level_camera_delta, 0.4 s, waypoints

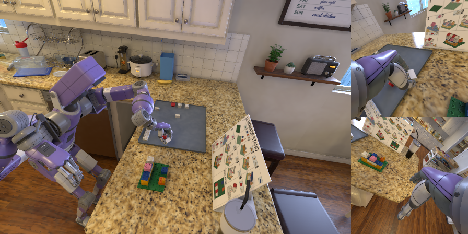R -336 537 383, 0 100 0, 96 0 -28, 96, tips 15 -12 123, 21 106 124, 4 106 125, -13 107 122. L 7 698 744, 28 95 -14, -71 11 -69, 15, tips 15 -27 124, 15 -68 125, 6 -45 63, -10 -42 56. Base. Camera 782, 5 58 81, 100 -8 0

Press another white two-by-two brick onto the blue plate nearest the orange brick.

R500500500 L526499534539515529485t501485496i502515496m500500500r500501500 B500500500
